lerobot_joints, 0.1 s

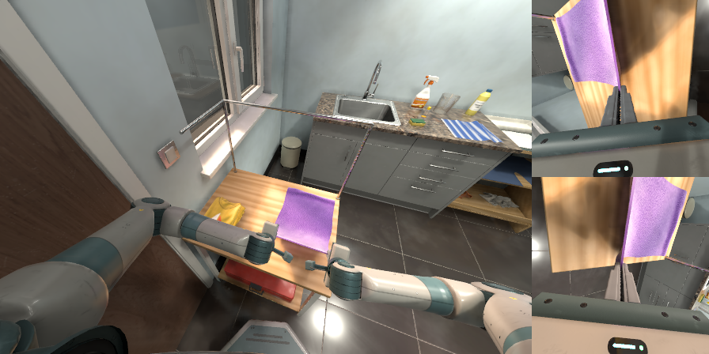R joints 30 45 -83 136 -1 -100 8, 428 -228 919, 57 -17 -80, 77 -22 59, 3. L joints 54 22 -102 121 12 -86 0, 492 -2 920, 57 -16 -81, -77 23 -59, 3. Torso joints 901. Base. Head 4 45. Camera 136 5 1629, 70 5 -71, 7 -100 0
{"right_j1.pos": 29.8, "right_j2.pos": 45.0, "right_j3.pos": -82.8, "right_j4.pos": 135.6, "right_j5.pos": -1.5, "right_j6.pos": -100.0, "right_j7.pos": 7.9, "right_grip.pos": 2, "left_j1.pos": 54.1, "left_j2.pos": 22.2, "left_j3.pos": -102.3, "left_j4.pos": 120.8, "left_j5.pos": 11.9, "left_j6.pos": -85.9, "left_j7.pos": -0.5, "left_grip.pos": 2, "t1.pos": 901.1, "forward.pos": 0.0, "left.pos": 0.0, "turn_left.pos": 0.0, "pan.pos": 4.1, "tilt.pos": 45.0}

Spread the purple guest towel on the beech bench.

{"right_j1.pos": 27.1, "right_j2.pos": 44.0, "right_j3.pos": -85.5, "right_j4.pos": 133.8, "right_j5.pos": -4.9, "right_j6.pos": -98.9, "right_j7.pos": 9.9, "right_grip.pos": 0, "left_j1.pos": 51.2, "left_j2.pos": 22.8, "left_j3.pos": -104.4, "left_j4.pos": 120.6, "left_j5.pos": 8.8, "left_j6.pos": -85.4, "left_j7.pos": 0.8, "left_grip.pos": 1, "t1.pos": 901.0, "forward.pos": 0.0, "left.pos": 0.0, "turn_left.pos": 0.0, "pan.pos": 4.1, "tilt.pos": 45.1}
